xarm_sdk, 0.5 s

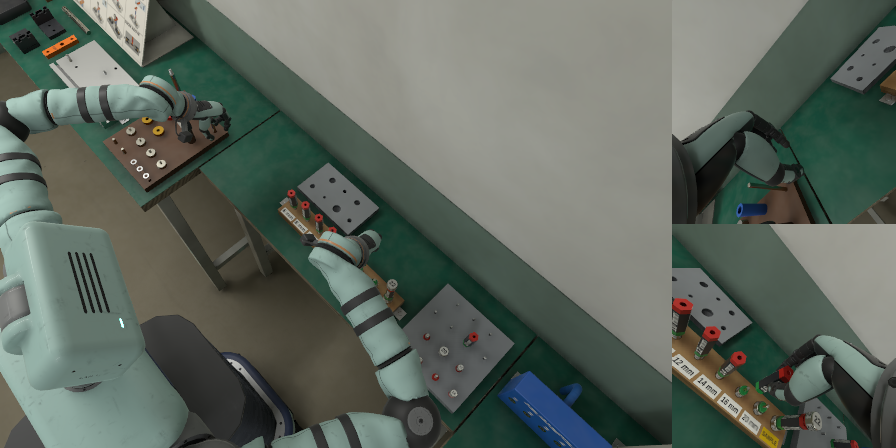R 554 -84 928, 1 0 -100, 100 0 1, 5, tips 13 27 104, 14 52 105, 5 37 53. L 520 378 952, 0 0 -100, -100 1 0, 17, tips 13 -19 104, 13 -60 106, 5 -37 62. Base. Camera 245 -326 1836, 31 33 -89, 72 -69 0
right.set_servo_cartesian([554.2, -84.4, 927.8, 179.6, -0.3, 89.8])
right.set_gripper_position(53)
right.move_thumb(13.0, 27.0, 103.7)
right.move_index(14.0, 51.7, 105.2)
right.move_middle(5.5, 37.4, 52.8)
left.set_servo_cartesian([520.4, 378.0, 951.9, 179.9, 0.0, -90.5])
left.set_gripper_position(180)
left.move_thumb(12.8, -18.8, 104.4)
left.move_index(13.3, -60.2, 105.6)
left.move_middle(5.3, -36.7, 62.1)
base.move(0.0, 0.0, 0.0)

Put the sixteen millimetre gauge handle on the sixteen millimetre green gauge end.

right.set_servo_cartesian([551.5, -78.3, 905.7, 179.6, -0.5, 89.8])
right.set_gripper_position(0)
right.move_thumb(13.9, 36.5, 100.9)
right.move_index(15.1, 41.9, 102.2)
right.move_middle(5.5, 37.2, 53.2)
left.set_servo_cartesian([520.3, 377.8, 952.0, 179.8, -0.1, -90.5])
left.set_gripper_position(182)
left.move_thumb(12.9, -18.6, 104.4)
left.move_index(13.2, -59.7, 105.6)
left.move_middle(5.3, -36.8, 62.3)
base.move(-0.1, 0.2, 0.0)
